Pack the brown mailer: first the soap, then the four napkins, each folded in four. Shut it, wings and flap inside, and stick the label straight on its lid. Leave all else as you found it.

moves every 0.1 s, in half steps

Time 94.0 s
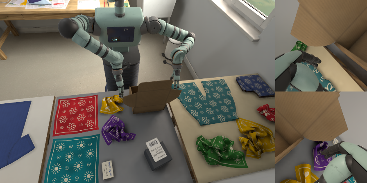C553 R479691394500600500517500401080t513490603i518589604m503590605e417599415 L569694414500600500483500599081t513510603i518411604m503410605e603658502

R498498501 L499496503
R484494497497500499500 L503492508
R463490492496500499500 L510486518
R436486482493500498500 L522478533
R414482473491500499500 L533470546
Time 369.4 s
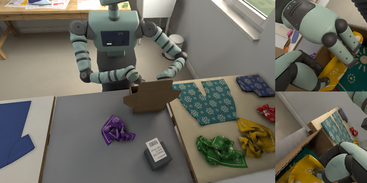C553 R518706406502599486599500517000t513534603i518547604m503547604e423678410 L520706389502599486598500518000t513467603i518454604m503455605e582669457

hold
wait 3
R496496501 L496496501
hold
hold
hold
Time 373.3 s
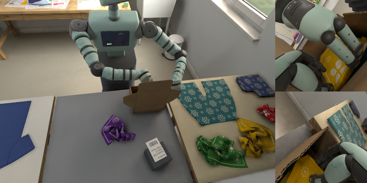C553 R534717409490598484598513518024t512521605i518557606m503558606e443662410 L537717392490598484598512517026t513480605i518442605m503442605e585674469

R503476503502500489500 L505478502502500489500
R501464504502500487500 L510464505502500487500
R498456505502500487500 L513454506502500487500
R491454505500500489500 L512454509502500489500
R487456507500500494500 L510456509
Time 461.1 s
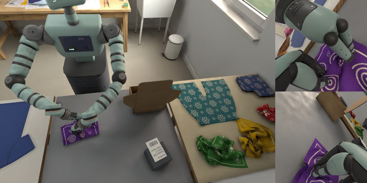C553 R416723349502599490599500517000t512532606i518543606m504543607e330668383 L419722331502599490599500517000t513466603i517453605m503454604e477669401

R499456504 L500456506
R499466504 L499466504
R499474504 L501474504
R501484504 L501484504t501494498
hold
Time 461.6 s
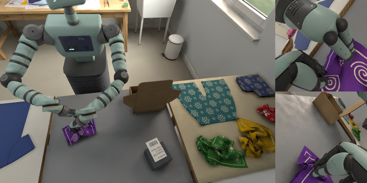C553 R416714350502599490599500517000t512532606i518543606m504543607e329663382 L419714332502599490599500517000t513466603i517453605m503454604e480666400

hold
hold
R499500503t502516496i499492497m500495497
R499502503t501504498i500502500m500504498
R501502502t501491499i500514500m500512499
R501502502t501488499i499517500m500516499
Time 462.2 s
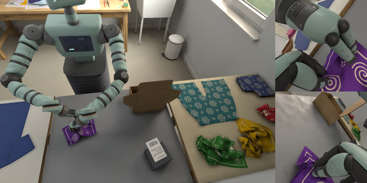C553 R416714350502599490599500517000t512532606i518545606m503545606e329664382 L419714332502599490599500517000t513466603i517453605m503454604e480666400

R501502502t501484498i499517499m500514499
R501502502t500490499i500509499
R501502502i500503499
R499502503
R499502503
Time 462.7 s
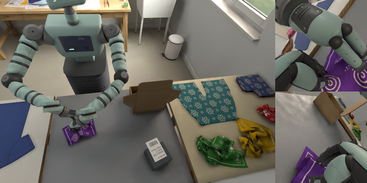C553 R416716350502599490599500517030t513518605i518561605m503561605e329665382 L419714332502599490599500517000t513466603i517453605m503454604e479666400

R501502502
R501500502e504496499
hold
hold
hold
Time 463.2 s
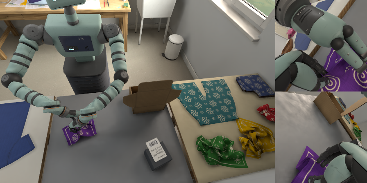C553 R416717350502599490599500517031t513518605i518561605m503561605e329664382 L419714332502599490599500517000t513466603i517453605m503454604e479666400

R503498501
R506500500
R506502500
R506506500
R504512499
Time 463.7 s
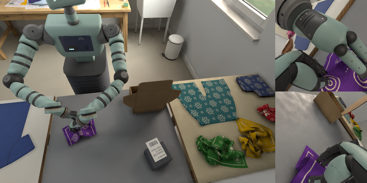C553 R417718349502599490599500517031t513518605i518561605m503561605e331665382 L419714332502599490599500517000t513466603i517453605m503454604e479666400

R499514498
R497512499
R497508499
R498504501
hold
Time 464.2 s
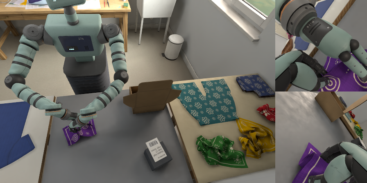C553 R417721348502599490599500517031t513518605i518561605m503561605e332667383 L419714332502599490599500517000t513466603i517453605m503454604e479666400

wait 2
Rt500506500i500496500m500495500
Ri500491500
Rt500506500
Rt500505500i500496500m500495500
Rt500504500i500497500m500495500
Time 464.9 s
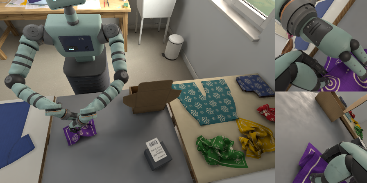C553 R417721348502599490599500517018t513524605i518553605m503556605e331667383 L419714332502599490599500517000t513466603i517453605m503454604e479666400

Rt500503499i500499500m500499500
Rt500507498i500495499m500498499
Rt500509497i500493498m500498499
hold
hold
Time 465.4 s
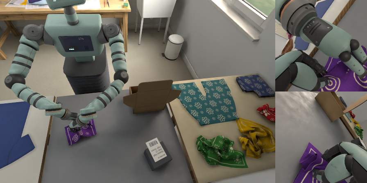C553 R417721348502599490599500517005t513532603i518548604m503552604e331667383 L419714332502599490599500517000t513466603i517453605m503454604e479666400

Rm500499500
hold
Rm500499500
hold
Rt500501500i500499500
Rt501502500i500498500
Rm500499500
Rt501503500
Rt500503499i499497499
Rt500504499m500499500
Rm500498500
hold
R499492503i500496499 L499494503
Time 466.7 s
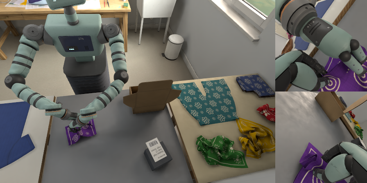C553 R417721348502599490599500517001t513534603i517546604m503548605e331667383 L419714332502599490599500517000t513466603i517453605m503454604e479666400

R499482504t501504499 L499490503
R498470507497500499500 L499484504497500499500
R497458510496500499500t501505499 L500476506496500499500
R498450511i500496499 L501468508496500499500e516484497
R498448513497498499500m500498499 L501466510
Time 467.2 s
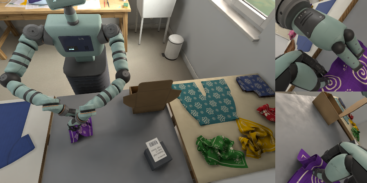C553 R416713350502599488599500517001t513534603i517546605m503548605e328663382 L419709333502599487599500517000t513466603i517453605m503454604e482664400

R499448515497498499500t501505498i500495498 L500462511498500501500
R499446515t501506498 L498456513498500501500
R498446518 L499452515
R498446518 L498450518
R498450520 L497450522
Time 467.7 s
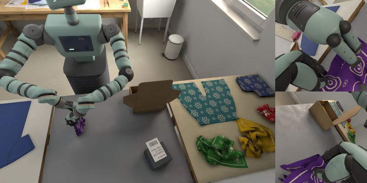C553 R416698354503599486598500518001t513534603i518546604m503548604e325655380 L418696336502599486598500517000t513466603i517453605m503454604e487659400

R497454522 L498454524
R497460527 L498460524
R497464529 L497466529
R497468533 L497470533
R495472540 L494470538
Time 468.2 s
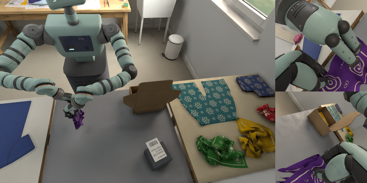C553 R415689361503599486598500518000t513534603i518546604m503548604e321649380 L417687344502599486598500517000t513466603i517453605m503454604e492654400

R494474544 L494472542
R493474547 L493476547
R494478551 L494478551
R494482555 L494480555
R495484553 L493484553
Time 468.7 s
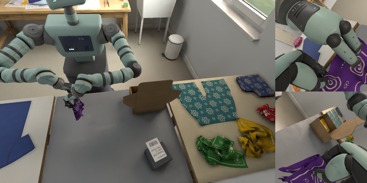C553 R413683375503599486598500518000t513534603i518546604m503548604e317645381 L415682357502599486598500517000t513466603i517453605m503454604e498651402

R496488542 L496490544
R496494531 L496494531
hold
hold
L501498502
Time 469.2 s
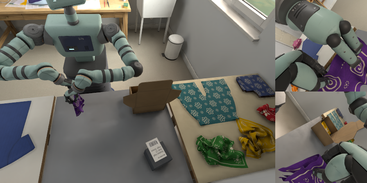C553 R412683380503599487598500518000t513534603i518546604m503548604e316643381 L415681362502599486598500517000t513466603i517453605m503454604e500650403

hold
hold
B499502500
B498511500
B495523500
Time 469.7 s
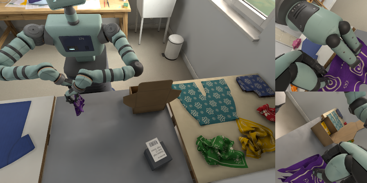C553 R413683380503599487598499518000t513534603i518546604m503548604e318643382 L416681363503599487599499517000t513466603i517453605m503454604e502650404

B492535500
B490546500
B489554500
L503496503 B488559500
B487560500
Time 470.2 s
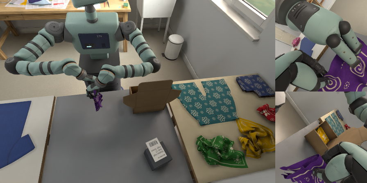C553 R442682391503599487598500518000t513534603i518546604m503548604e342643391 L445681373502599486599500517000t513466603i517453605m503454604e527650413

B487559500
B488556500
B489550500
B491541500
B494530500
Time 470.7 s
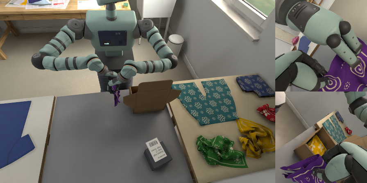C553 R469682401502599486598500518000t513534603i518546604m503548604e370643402 L471681383502599486599501517000t513466603i517453605m503454604e554650423

B496517500
hold
hold
hold
hold
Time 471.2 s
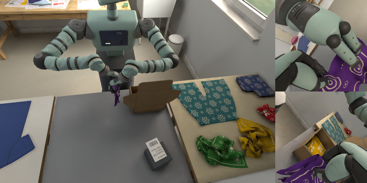C553 R469683401503599487598499518000t513534603i518546604m503548604e373643403 L471681384503599487599500517000t513466603i517453605m503454604e558650425

hold
hold
hold
hold
hold
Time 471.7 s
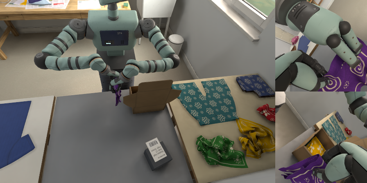C553 R470682401503599487598500518000t513534603i518546604m503548604e374643403 L472681384502599486599500517000t513466603i517453605m503454604e558650425

hold
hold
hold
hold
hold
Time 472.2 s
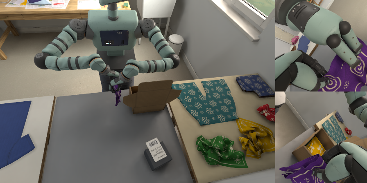C553 R470682401503599487598500518000t513534603i518546604m503548604e374643403 L472681384502599486599500517000t513466603i517453605m503454604e558650425

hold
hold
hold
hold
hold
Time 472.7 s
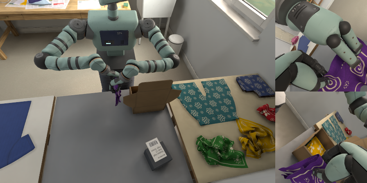C553 R470682401503599487598500518000t513534603i518546604m503548604e374643403 L472681384502599486599500517000t513466603i517453605m503454604e558650425

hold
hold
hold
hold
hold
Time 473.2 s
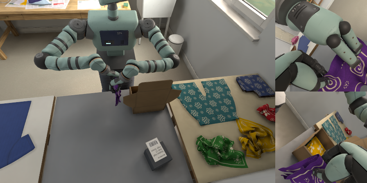C553 R470682401503599487598500518000t513534603i518546604m503548604e374643403 L472681384502599486599500517000t513466603i517453605m503454604e558650425

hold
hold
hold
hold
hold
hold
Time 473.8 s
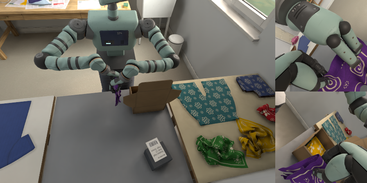C553 R470682401503599487598500518000t513534603i518546604m503548604e374643403 L472681384502599486599500517000t513466603i517453605m503454604e558650425

R511498500 L511498500
R521498499 L521502499
R533500497 L533506497
R542504494 L541506496
R545506497 L544508497
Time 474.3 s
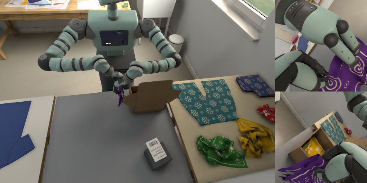C553 R475683400503599487598500518000t513534603i518546604m503548604e380644401 L478682383502599486599500517000t513466603i517453605m503454604e562651428

R544508499 L544512499
R541508503 L541514503499500498500
R540510505 L540514505
R538514506 L539516508
R536518506 L539518508
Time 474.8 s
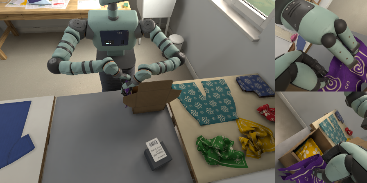C553 R488687400502599487598500518000t513534603i518546604m503548604e392647398 L491687383502599486599500517000t513466603i517453605m503454604e570653435

R537520508 L538522506
R537522508 L536522506
R537522508 L536520506
R535522509 L537520508
R534520507 L537522508
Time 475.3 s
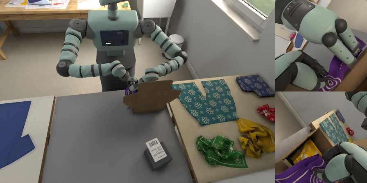C553 R499694402502599487598500518000t513534603i518546604m503548604e402652398 L501694385502599486599500517000t513466603i517453605m503454604e576656442

R534518507 L537520508
R534518507 L537518508
R534518507 L539518508
R534520507 L536520506
R532520508 L536520506
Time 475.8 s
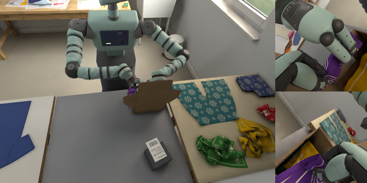C553 R509700403502599487598500518000t513534603i518546605m503548604e412656399 L512700387503599486599500517000t513466603i517453605m503454604e581658450

R534520507 L536520506
R534518507 L536520506
R527514505 L528516507
R517510505 L519510506
R508504504
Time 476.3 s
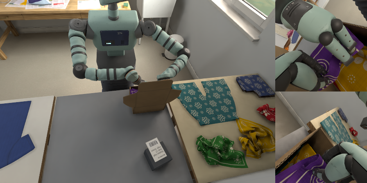C553 R517705405502599487598500518000t513534603i518546604m503548604e420659402 L521705388502599486599500517000t513466603i517453605m503454604e584660455

L501498502
L498496501
hold
hold
hold
R506500504499500503500 L505500502499500503500
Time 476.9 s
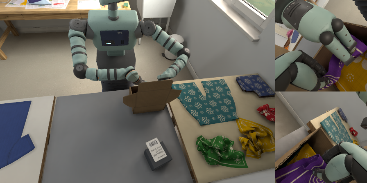C553 R518706405503599487598500518000t513534603i518546604m503548604e421659402 L521705388503599486599500517000t513466603i517453605m503454604e584660455

R517502505499500504500 L514502504499500504500
R527506505498500507500 L523508505500498506500
R534510505497500510500 L527512505499500509500
R536514506497500510500 L532514506498500511500
R534516507498500511500 L532516506498500511500
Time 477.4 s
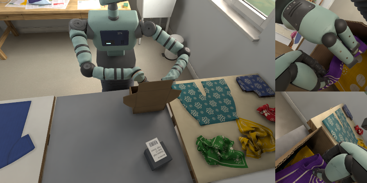C553 R525709406495599485598507518000t513534603i518546605m503548604e432658405 L528709389495599485598507517000t513466603i517453605m503454604e586662461

R532518508498500513500 L532518506496500514500
R530520507497500516500 L530520507497500516500
R525516506496500514500e556484527 L525518506498500513500
R517512505497500510500e541482520 L518514504499500509500
R505504502e521490512 L507506502499498504500
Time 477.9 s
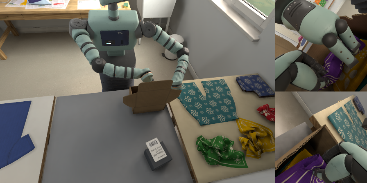C553 R533714407482597483596521518000t513534603i518546605m503548604e446655412 L536714390483597483596520517000t513466603i517453605m503454604e587667467

R498498501 L499500503
hold
hold
R499496503
hold
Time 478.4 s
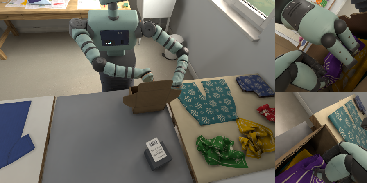C553 R533715407482597483596521517000t513534603i518546605m503548604e447654412 L536715390482597483596521518000t513466603i517453605m503454604e587667468

hold
Rt500502499i500498499m501500500 Lt500498499i500502499m500499500
R497496503501500496500t500495500i500504500m500505500e499496496 L499496503501502496500t500506501i501495500m500493501
Rt500488501i500510501m500509501e498492494 L501496502t500512501i501489500m500489501
R498498501501500496500t500487501i500511501 L501496502501500496500t500513501i500488501m500489501
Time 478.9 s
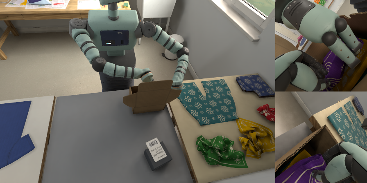C553 R533715407484597484597519518012t513528604i518552605m504554605e446653412 L536715390484597484597518517014t513473604i518447605m503446605e587667467

R500498500501500496500m500506501e499492498 L501498502501500496500
R499496503501500496500e499488496 L501498502501500496500
R497496503501500496500m500501500e497492497 L501496502501500496500i500499500
R497496503501500496500e497494497 L501496502500500494500
R498496501500500494500e497498497
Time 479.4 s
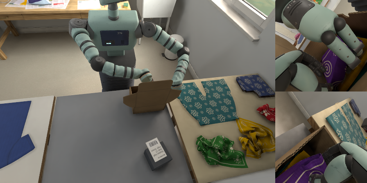C553 R534715407489598484597514518024t513521604i518558605m504558605e445651410 L537715390489598484598514517026t513480604i517441606m503441606e587665467

R498498501 L499496503501500496500
R496498501501500497500
L499498503
R499496503 L499498503
hold
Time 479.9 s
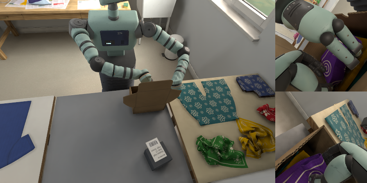C553 R534715407490598485598512518024t513521604i518558605m504558605e444651410 L537715390490598485598512517026t513480604i517441605m503441606e587665466

hold
R501490502501500496500 L501490502501500496500
R503480503500500489500 L505480502500500489500
R501468504502500487500 L508468506502500487500
R498458505502500487500 L511458507502500487500
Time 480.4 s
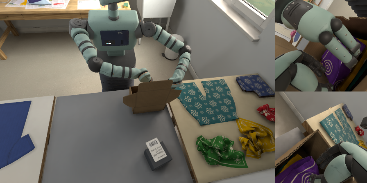C553 R535710407498599486598505518024t513521604i518558605m504558605e442650408 L539710391498599485598505517026t513480604i517441605m503441606e589661466

R494456506500500489500 L511454507502500489500
R489456506502500493500 L512454509502500493500
R483460506501500496500 L508460510
R479466505 L505464509
R471468502 L502468506
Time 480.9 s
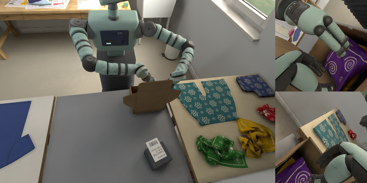C553 R531700408503599486598500518024t513521604i518558605m504558605e436645404 L542700393502599486598500518026t513480604i517441605m503441606e591653467

R462470501 L502470506
R453474499 L502474506499500498500
R449476499 L500476506
R455482499 L499482504
R464488500 L499488503
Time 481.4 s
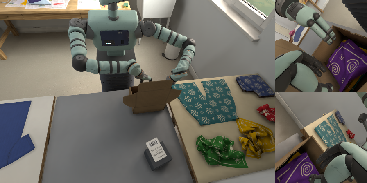C553 R520694407503599486598500518024t513521604i518558605m504558605e425641399 L543695393503599486598500518026t513480604i517441605m503441606e592649468

R478494499 L499492503
hold
hold
hold
Re497534503
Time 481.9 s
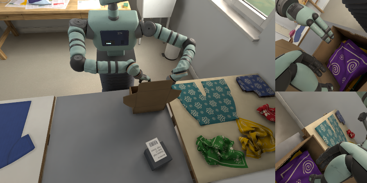C553 R518694407502599486598500518024t513521604i518558605m504558605e423640399 L543694394503599486598500518026t513480604i517441605m503441606e592649468

R497496503e496584512
Re500612523
Re509616537
Re520612550
Re530604562
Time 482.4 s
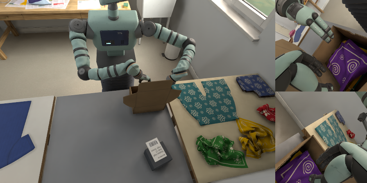C553 R518694407503599487598500518024t513521604i518558605m504558605e424667406 L543694393503599486598500518026t513480604i517441605m503441606e592649468

R499498503e542596572
Re552584581
Re554564581
R499496503e534532549
R499496503e514508516
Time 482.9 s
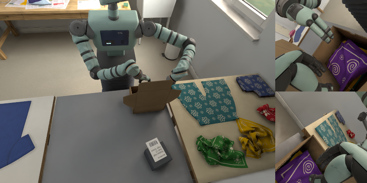C553 R518694407502599487598500518024t513521604i518558605m504558605e434687425 L543694394503599486598500518026t513480604i517441605m503441606e592649468

hold
hold
hold
Le495524498
Le487560498
